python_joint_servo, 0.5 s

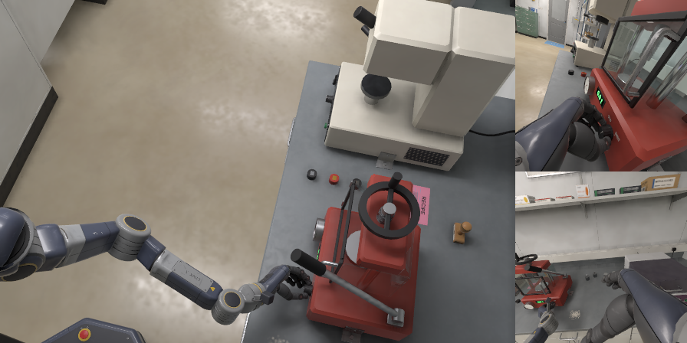R joints 36 105 -45 127 72 -99 120, 389 -25 1341, 30 62 -73, 94 -32 11, 96, tips 15 -12 123, 21 106 124, 4 106 125, -13 107 122, -28 104 102. L joints 40 43 -72 62 -23 -59 152, 680 364 936, 82 0 -57, 0 -100 0, 18, tips 16 -31 124, 21 -65 125, 3 -63 126, -12 -59 122, -28 -61 110. Torso joints 680. Camera 608 5 2260, -9 45 -89, 97 22 2
right.servo_j([0.620, 1.831, -0.785, 2.217, 1.256, -1.720, 2.101])
right.gripper.move(0.096)
right.move_thumb(0.015, -0.012, 0.123)
right.move_index(0.021, 0.106, 0.124)
right.move_middle(0.004, 0.106, 0.125)
right.move_ring(-0.013, 0.107, 0.122)
right.move_little(-0.028, 0.104, 0.102)
left.servo_j([0.703, 0.744, -1.248, 1.077, -0.408, -1.031, 2.657])
left.gripper.move(0.018)
left.move_thumb(0.016, -0.031, 0.124)
left.move_index(0.021, -0.065, 0.125)
left.move_middle(0.003, -0.063, 0.126)
left.move_ring(-0.012, -0.059, 0.122)
left.move_little(-0.028, -0.061, 0.110)
torso.move(0.680)

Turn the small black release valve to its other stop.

right.servo_j([0.620, 1.830, -0.788, 2.217, 1.253, -1.718, 2.101])
left.servo_j([0.578, 0.761, -1.369, 0.900, -0.693, -1.172, 2.765])
left.gripper.move(0.004)
left.move_thumb(0.016, -0.057, 0.114)
left.move_index(0.020, -0.051, 0.120)
left.move_middle(0.004, -0.053, 0.122)
